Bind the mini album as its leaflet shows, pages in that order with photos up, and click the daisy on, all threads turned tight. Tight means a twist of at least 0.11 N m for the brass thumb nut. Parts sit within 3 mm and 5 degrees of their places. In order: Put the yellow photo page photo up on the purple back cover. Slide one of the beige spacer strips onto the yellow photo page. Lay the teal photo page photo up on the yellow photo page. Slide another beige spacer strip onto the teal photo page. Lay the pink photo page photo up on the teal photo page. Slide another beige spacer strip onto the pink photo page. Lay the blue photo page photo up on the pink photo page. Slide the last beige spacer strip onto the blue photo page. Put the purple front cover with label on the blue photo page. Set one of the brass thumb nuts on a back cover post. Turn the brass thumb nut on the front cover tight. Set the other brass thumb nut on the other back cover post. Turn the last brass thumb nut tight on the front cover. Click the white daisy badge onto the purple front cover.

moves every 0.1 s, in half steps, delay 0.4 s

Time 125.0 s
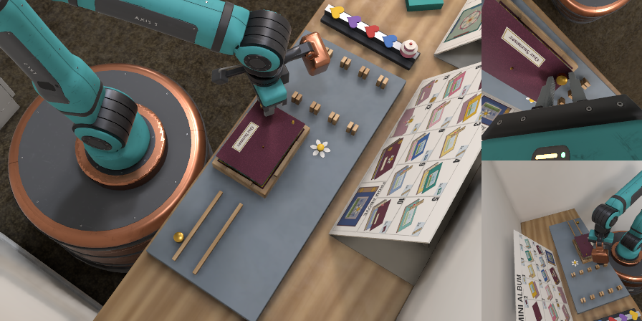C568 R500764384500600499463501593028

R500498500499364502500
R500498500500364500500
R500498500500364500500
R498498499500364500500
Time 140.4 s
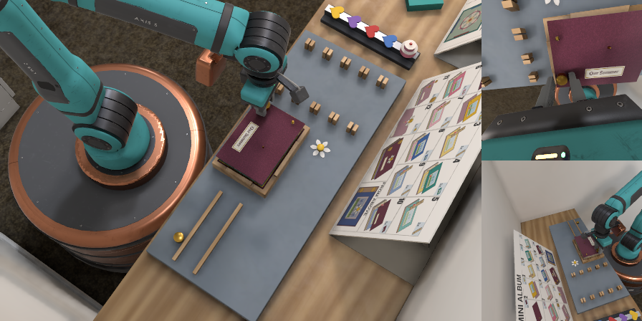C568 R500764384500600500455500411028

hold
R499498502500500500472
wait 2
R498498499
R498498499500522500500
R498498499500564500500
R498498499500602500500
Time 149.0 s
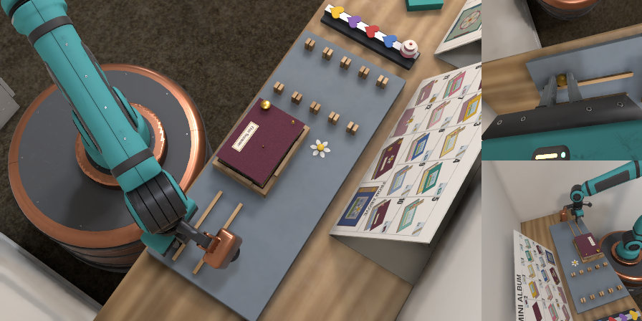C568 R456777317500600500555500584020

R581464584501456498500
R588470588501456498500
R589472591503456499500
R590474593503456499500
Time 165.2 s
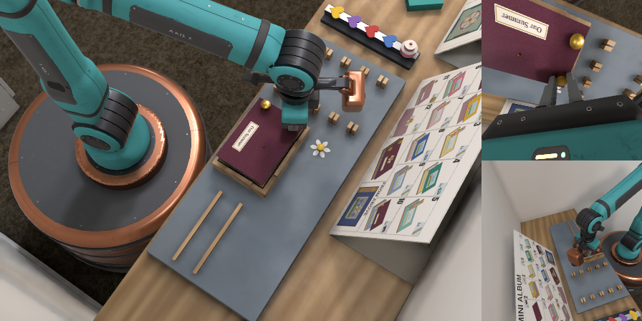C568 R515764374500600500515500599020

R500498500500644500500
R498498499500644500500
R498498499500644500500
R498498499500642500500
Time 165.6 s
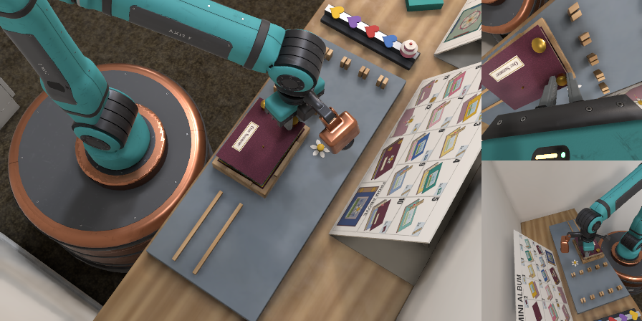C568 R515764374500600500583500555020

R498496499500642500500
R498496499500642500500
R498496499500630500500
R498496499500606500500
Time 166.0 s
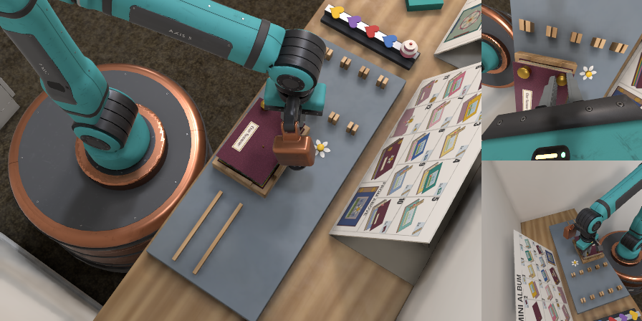C568 R515764374500600500597500475020

R500498500500572500510
R500498500500538500508
hold
R497498501
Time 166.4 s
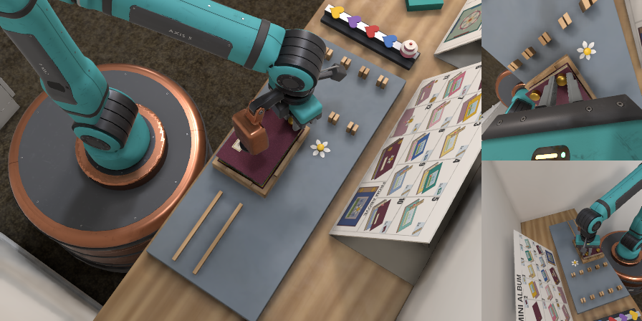C568 R515764374500600500548500412020

R497498501500480500500
R497498501500438500500
R497498501500398500500
R497498501500374500500
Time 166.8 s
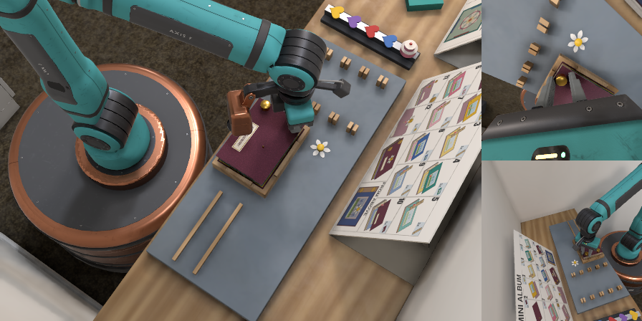C568 R515764374500600500518500402028

R497498501500366500500
R498498499500362500500
R498498499500362500500
R498498499501362498500
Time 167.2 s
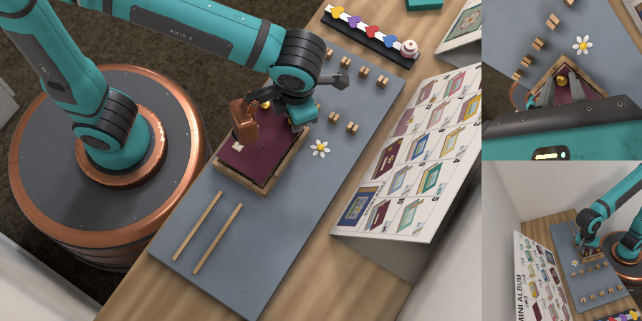C568 R515764374500600500544500410028

R497496501499364497500
R497496501499364497500
R497498501499364497500
R498498499500362500500
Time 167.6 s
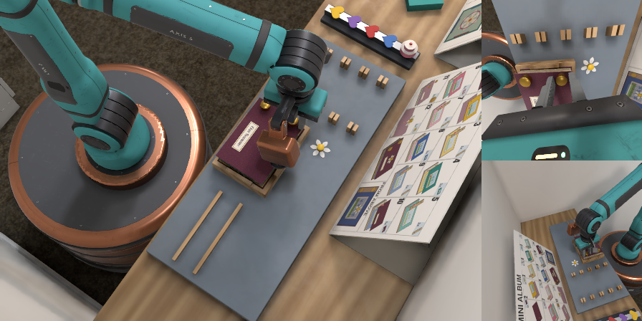C568 R515764374499600500591501459028

R498498499500362500500
R500498500500362500500
R499498502500364500500
R497498501500364500500
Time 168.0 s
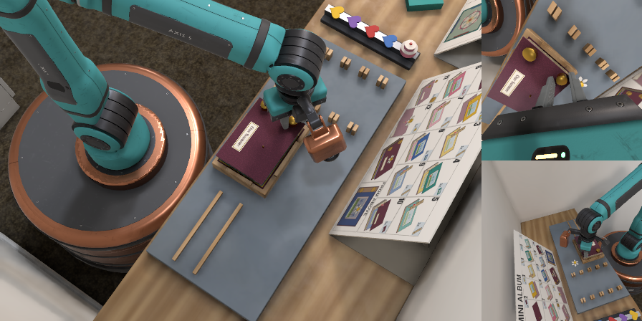C568 R515764374500600500593500536028

R497498501500364500500
R498498499501364498500
R498498499501362498500
R498498499500362500500
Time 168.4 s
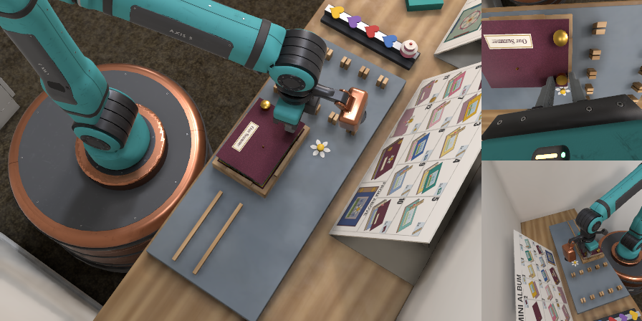C568 R515764374500600500529500596028

R498498499500362500500
R500498500500364500500
R500498500500364500500
R499498502500364500500
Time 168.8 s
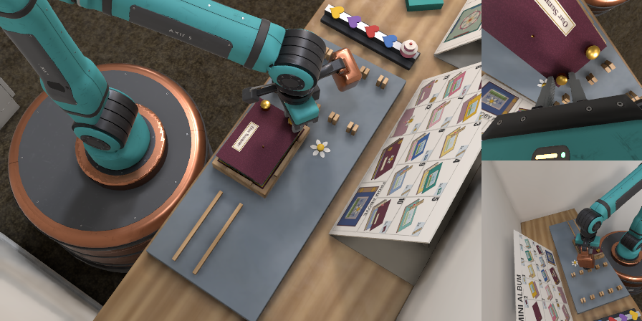C568 R515764374500600500452500588028

R497498501499364502500
R497498501499364502500
R498498499500362500500
R498498499500362500500
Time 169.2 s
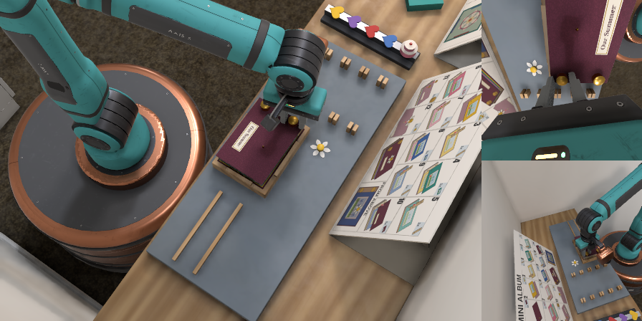C568 R515764374501600500403501526028

R498498499500382500500
R497498501498426499500
R499498502498466499500
hold
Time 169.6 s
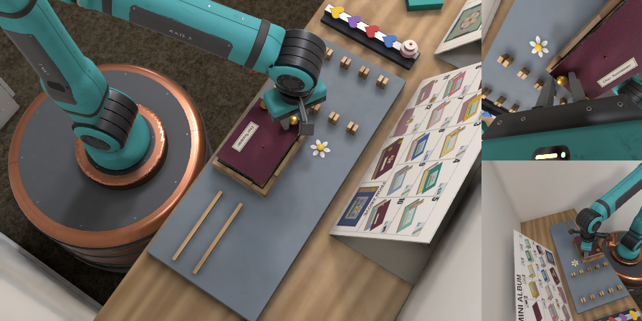C568 R515764374500600500414500449028

hold
hold
R498496499500500500472
hold
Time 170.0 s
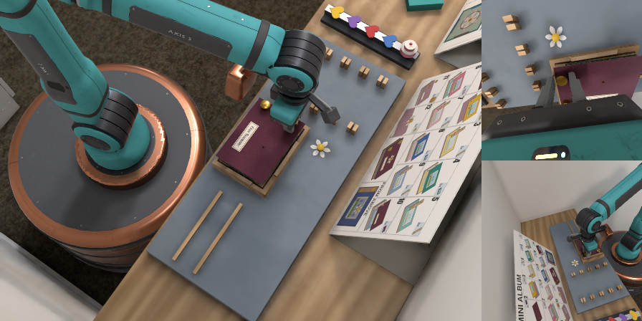C568 R515764374500600500450500413028

hold
R497498501
R497498501500506500500
R497498501500542500500
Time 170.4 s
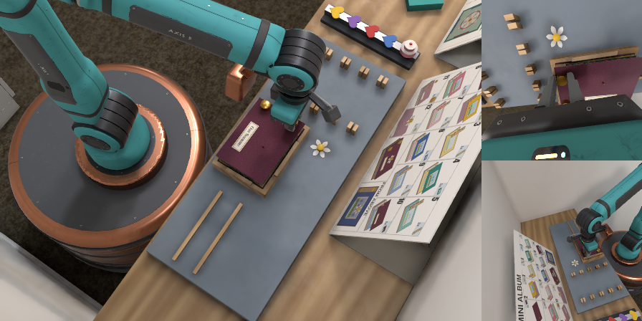C568 R515764374500600500452500412020

R497498501500588500500
R497498501500622500500
R498498499502638501500
R498498499502642501500
R498498499502644501500
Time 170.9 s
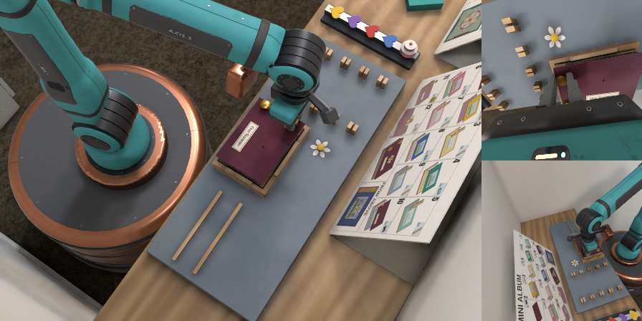C568 R515764374500600500442500419020

R497498501500642500500
R497498501500642500500
R499498502500642500500
R499496502500644500500
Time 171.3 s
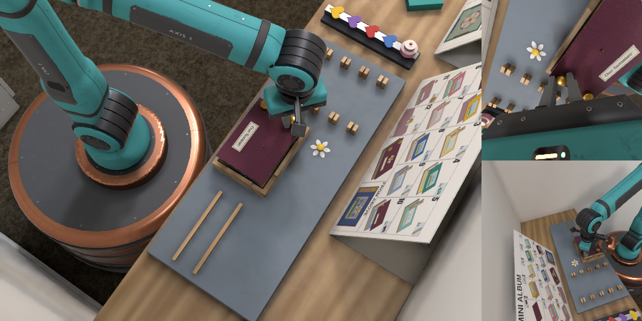C568 R515764374500600500401500484020

R499496502500644500500
R500496500501644498500
R500498500501642498500
R500498500499642497500
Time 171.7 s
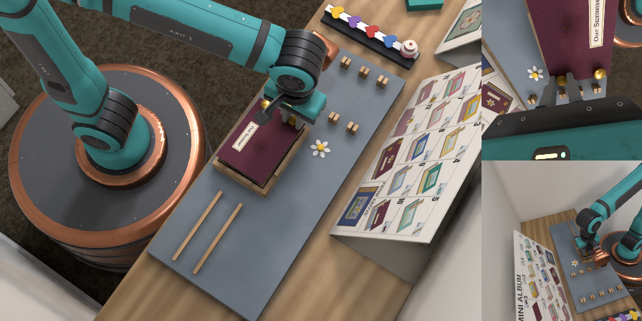C568 R515764374500600500422500562020

R500498500498642499500
R500496500500644500500
R500496500500644500500
R498496499500644500500
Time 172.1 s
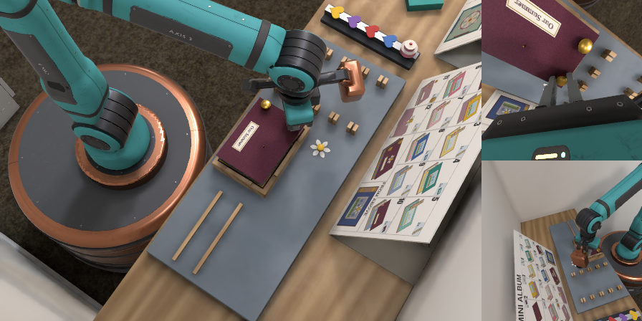C568 R514764374500600501484499599020

R498498499498642499500
R498498499498642499500
R498498499500642500500
R500496500500644500500
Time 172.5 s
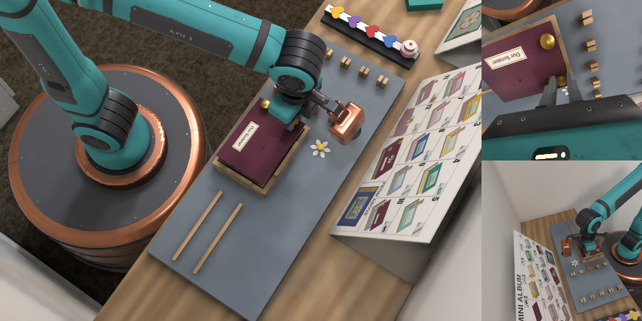C568 R515764374500600501570500571020

R500496500500644500500
R498496499500644500500
R498496499500642500500
R498496499500640500500
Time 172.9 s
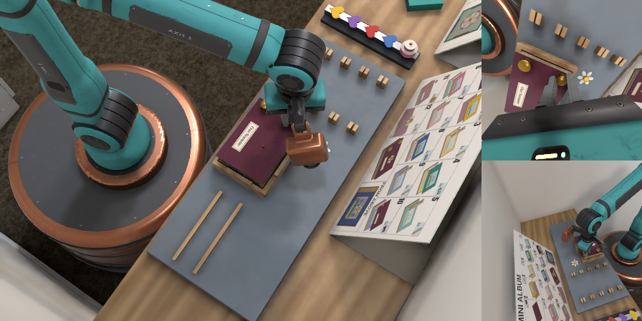C568 R515764374500600500600500496020

R498496499500618500500
R498496499502590501510
R498498499502552501508
R498498499500520500500
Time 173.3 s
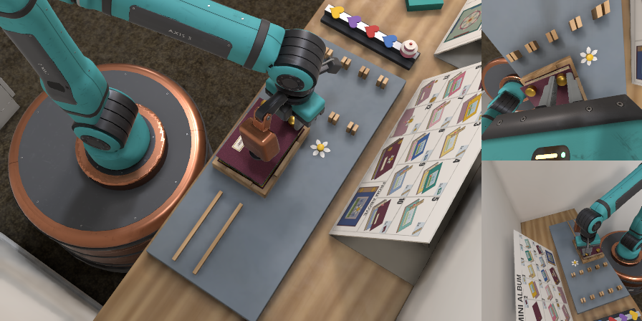C568 R515764374500600500564500423020

R499498502500468500500
R497498501500418500500
R497498501500382500500
R498498499500368500500
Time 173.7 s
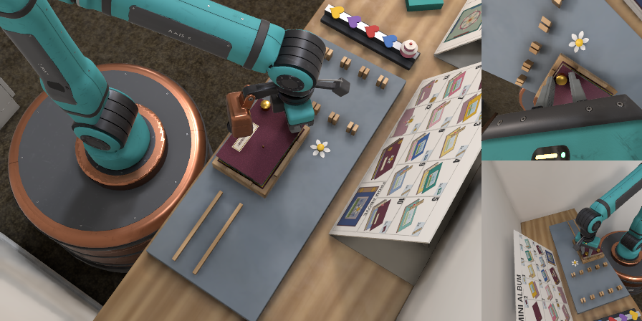C568 R515764374500600500519500402028

R497498501498364499500
R497498501498362499500
R497498501498362499500
R497498501500364500500
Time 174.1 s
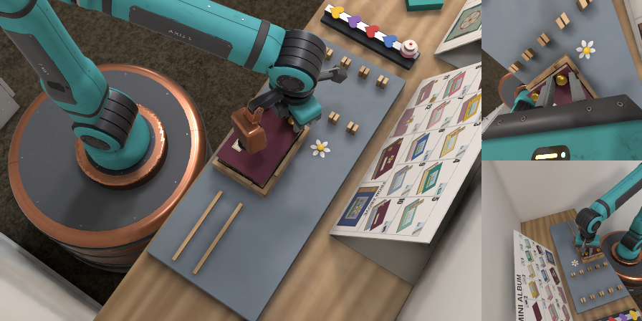C568 R515764374500600500552500415028

R500498500500364500500
R500498500501364498500
R498498499501362498500
R497498501501362498500
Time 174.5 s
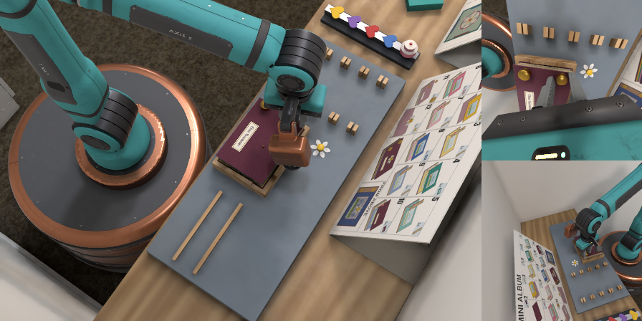C568 R515764374500600500599500488028

R497498501500364500500
R497498501498364499500
R498498499500364500500
R498498499501364498500
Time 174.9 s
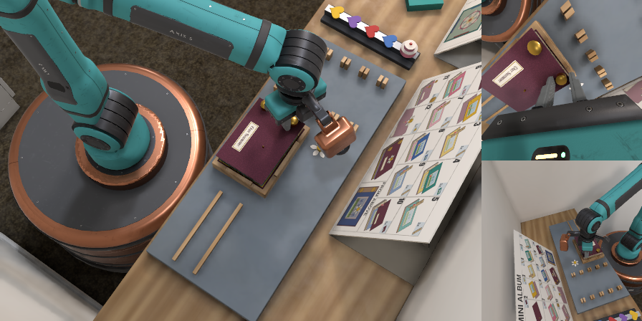C568 R515764374500600500578500563028

R498498499501364498500
R498498499500364500500
R497496501500362500500
R499498502500362500500
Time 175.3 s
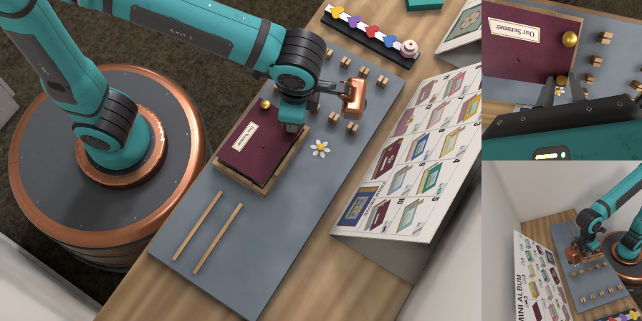C568 R515764374500600500510500600028

R499498502500362500500
R498498499500364500500
R498498499500364500500
R498498499500364500500
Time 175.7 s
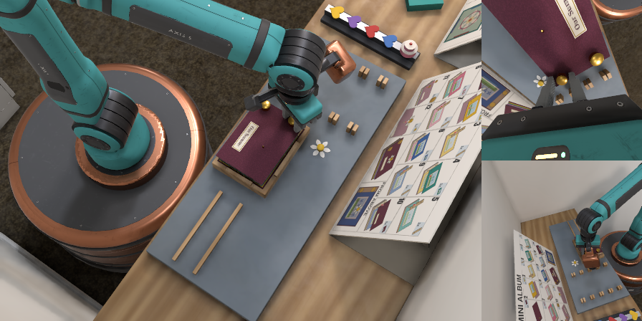C568 R515764374500600500435500576028

R500498500500364500500
R500498500499364502500
R499498502499364502500
R497498501500368500500
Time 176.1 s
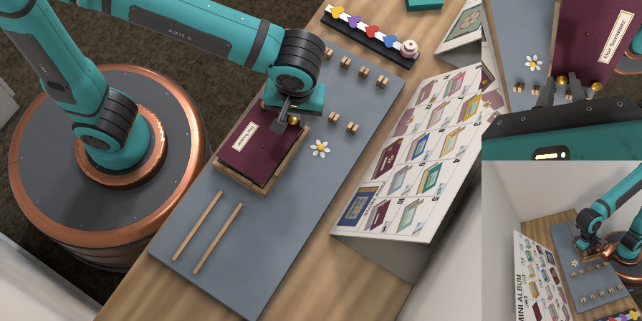C568 R515764374500600500400500507028

R497498501500402500500
hold
hold
R498498499498496499500
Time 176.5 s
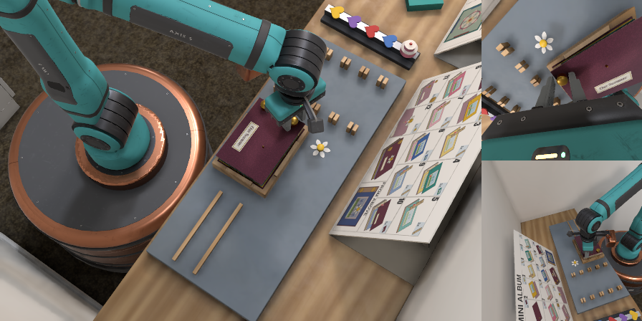C568 R515764374500600500419500441028

hold
hold
R497498501500500500472
hold
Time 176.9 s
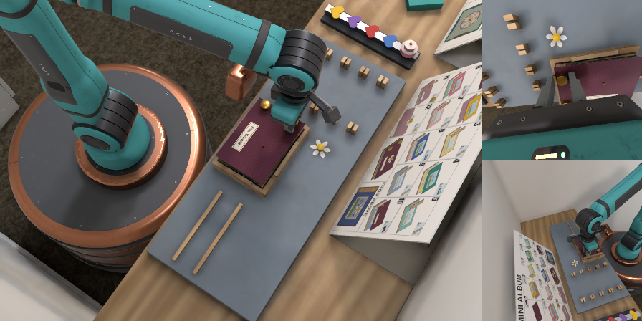C568 R515764374500600500451500413028

hold
hold
R497498501500520500500
R497498501500560500500
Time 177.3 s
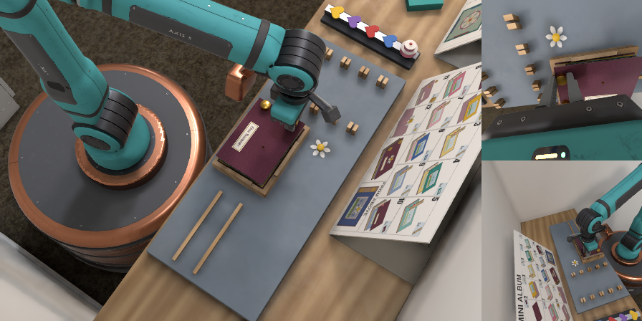C568 R515764374500600500451500413020

R497498501500598500500
R498498499500622500500
R500498500500628500500
R500498500500630500500
R500498500500630500500
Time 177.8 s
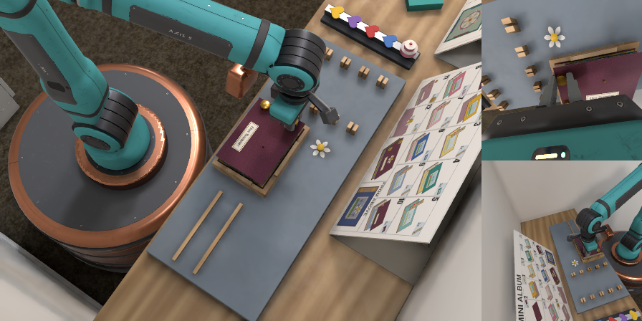C568 R515764374500600500442500419020

R497498501501632498500
R497498501501632498500
R497498501501632498500
R498498499501630498500
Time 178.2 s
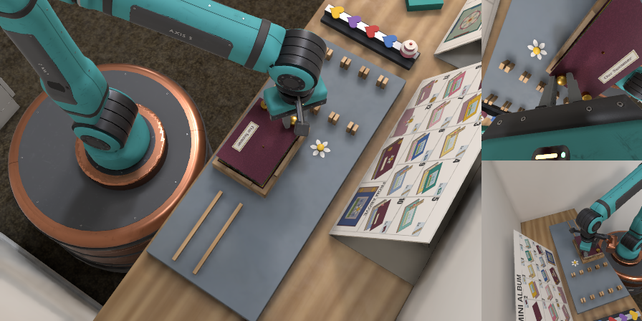C568 R515764374500600500403500477020

R500498500501630498500
R500498500500624500500
R500498500500612500500
R500498500500598500500
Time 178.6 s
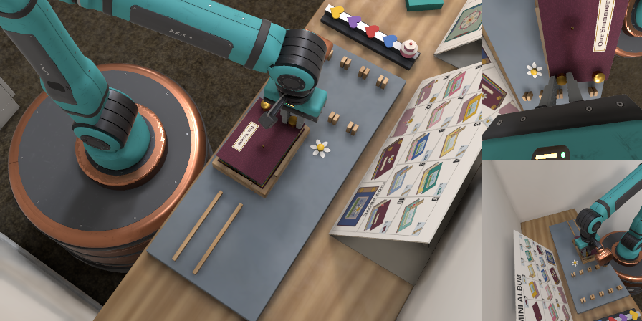C568 R515764374500600500414500551020

R498498499499590497500
R498498499499586497500
R498498499501586498500
R500498500500576500500
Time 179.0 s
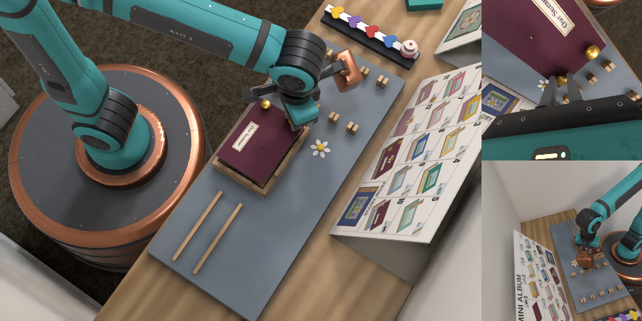C568 R515764374500600500463500593020

R500498500500560500500
R498498499500482500500
hold
hold
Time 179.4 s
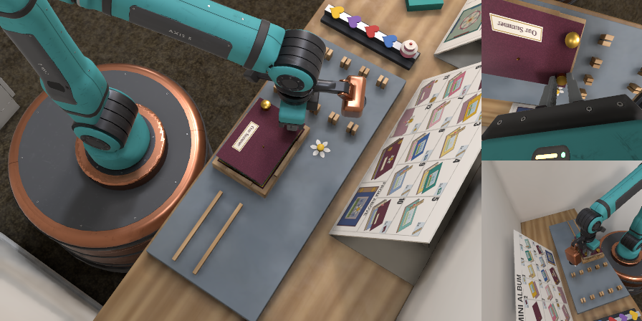C568 R515764374500600500521500598020

hold
hold
R498498499500518500500
R498498499500540500500
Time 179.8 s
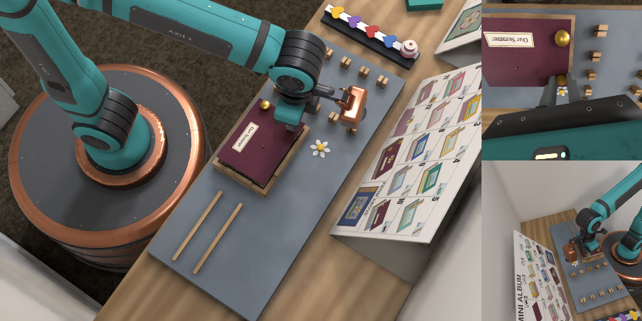C568 R515764374500600501529499596020

R497498501500558500500
R497498501500560500500
R497498501500542500500
R497498501500524500500
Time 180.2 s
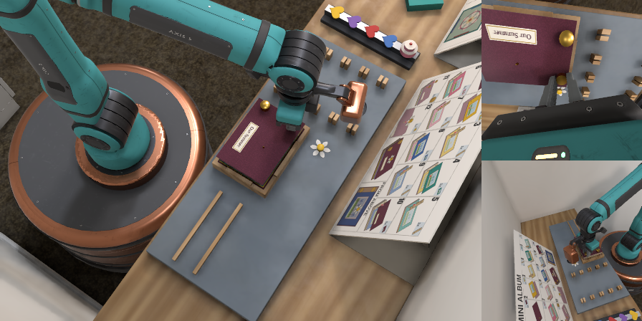C568 R515764374500600501527499596020

hold
hold
hold
R498498499500500500512
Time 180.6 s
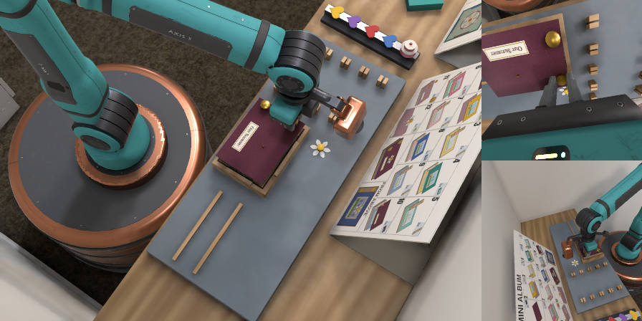C568 R515764374500600501553499585020

hold
hold
hold
hold
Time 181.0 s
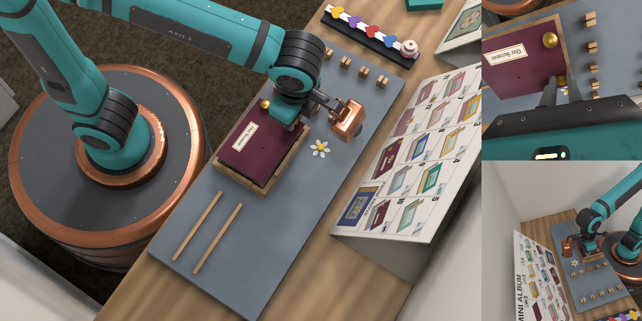C568 R515764374500600501558499582020

hold
R503478497497498495500
R509462490493494487503
R519456481488488477500
R525466472484482470500
R530482470484480466500
R532496470482478463500
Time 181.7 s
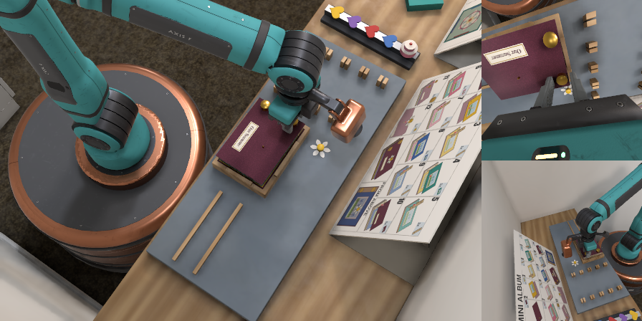C568 R514764374500600501558499582032

R532514477480478462500
R531532480480478462500
R528546486482480465500
R524550489484482470500
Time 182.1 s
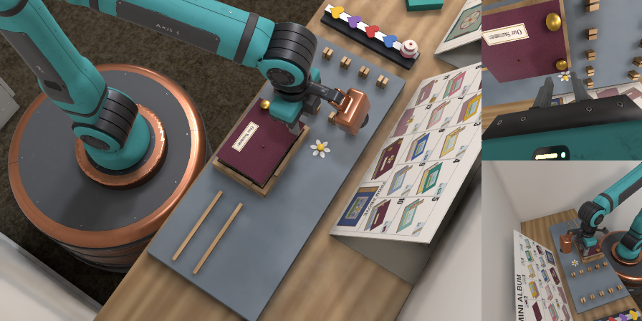C568 R519758370515599494550498587035

R519544493487486475500
R512534495491490482500
R505520497495494490500
hold
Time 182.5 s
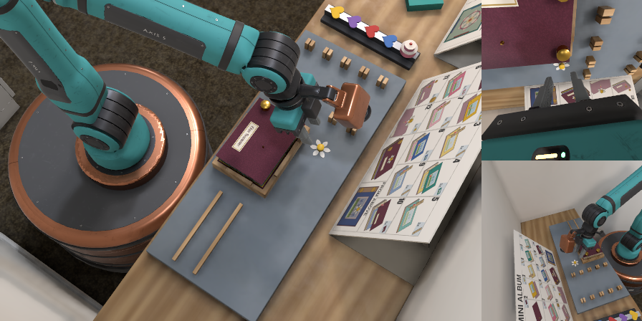C568 R524761367534593487539498592035

hold
hold
hold
R509514499
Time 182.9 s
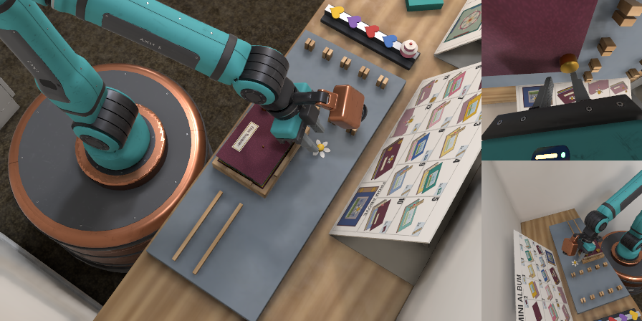C568 R527768365547587484532500595035

R518530497
R523538495
R518532495
R509518497
hold
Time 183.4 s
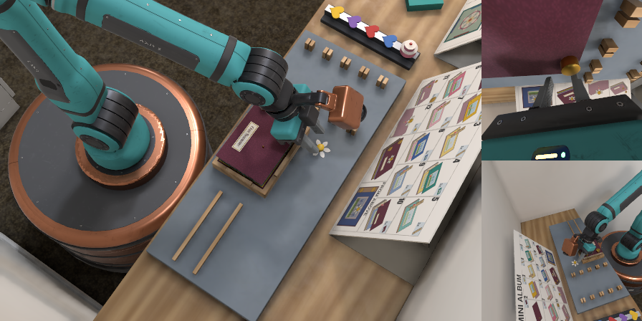C568 R527769365548586484531500595035

hold
R497498501501500498465
hold
hold
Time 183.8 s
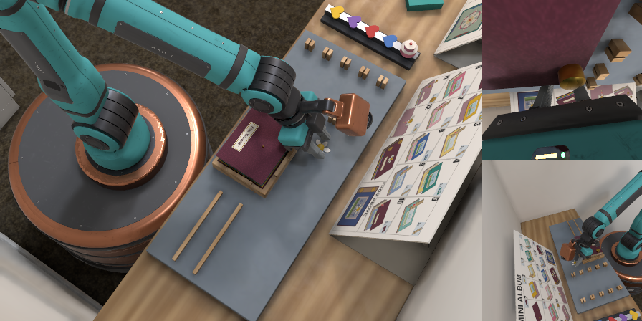C568 R531775364548586484531500595035

hold
hold
hold
R499472502500498500500
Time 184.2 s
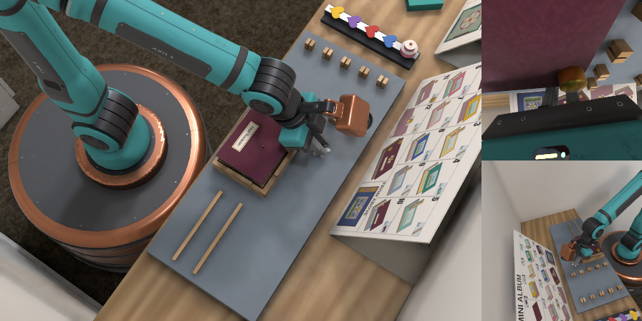C568 R531776364549586484531500595014

R497444501500496500500
R487414500500490500500
R471404497500486500500
R443416495500484500500
R413434490500484500500
R393454486500484500500
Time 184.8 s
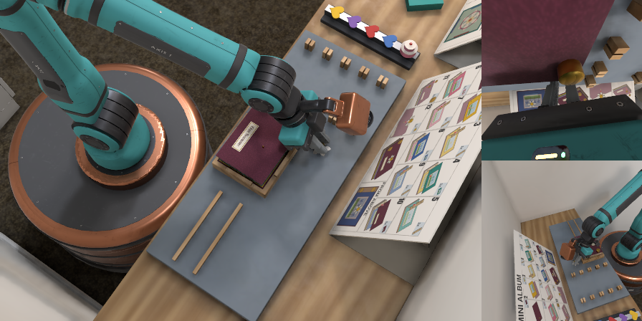C568 R531774364549586485531500595014

R386464483500484500500
R395476486499486502500
R409490488499488502500
R437506493499490502500
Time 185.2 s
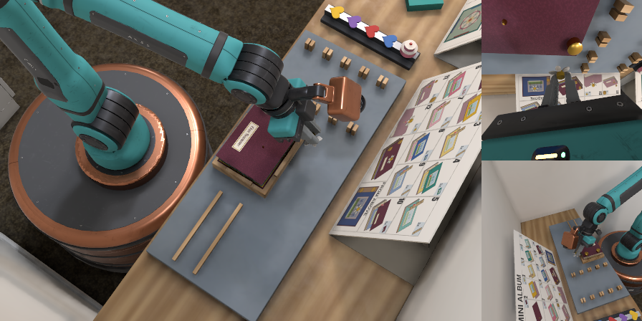C568 R523759364550586489522500597014

R464516495
R484516497
hold
hold
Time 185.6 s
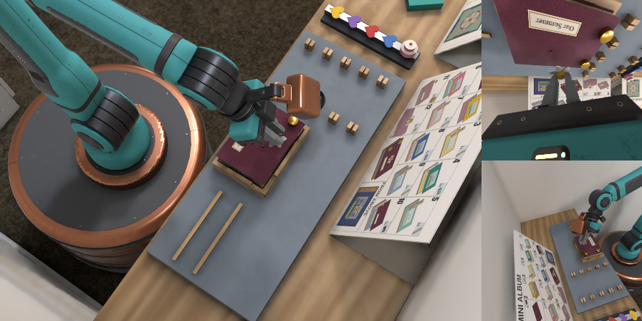C568 R506754361551586493514500599014

hold
hold
hold
hold
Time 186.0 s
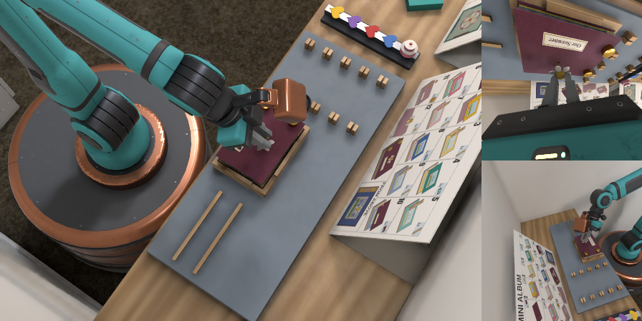C568 R501757361550586495511500599014

R497502501
R497506501
R497510501
R498510499
R498512499
R496512499
R496512501
R497510501
